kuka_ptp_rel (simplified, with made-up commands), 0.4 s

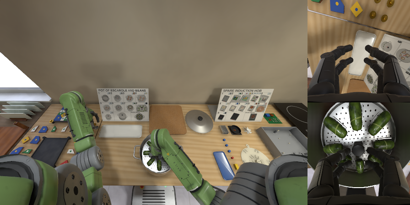R joints -40 -59 82 82 130 134 -99, 280 -30 133, 0 0 -100, -1 -100 0, 38, tips 18 -27 146, 18 27 146, -18 27 146, -18 -27 147. L joints 29 -12 74 51 119 150 -79, 453 407 191, 0 0 -100, 98 21 0, 29, tips 19 22 146, 18 -23 146, -18 -22 146, -18 22 146. Torso joints 838. Base. Head 0 49. Camera 110 1 822, 65 0 -76, 0 -100 0

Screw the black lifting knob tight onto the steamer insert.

R: PTP_REL {A1 1.88, A2 -3.88, A3 4.24, A4 -2.46, A5 2.44, A6 -3.64, A7 -27.26}
R: GRIP(30.0)
R: SET_thumb({thumb_x 0.0, thumb_y 4.0, thumb_z 0.0})
R: SET_index({index_x 0.0, index_y -4.1, index_z 0.1})
R: SET_middle({middle_x 0.0, middle_y -3.2, middle_z -0.2})
R: SET_ring({ring_x 0.0, ring_y 5.3, ring_z -0.1})
L: PTP_REL {A1 -0.03, A2 0.08, A3 -0.07, A4 -0.03, A5 0.00, A6 -0.01, A7 0.03}
L: GRIP(29.0)
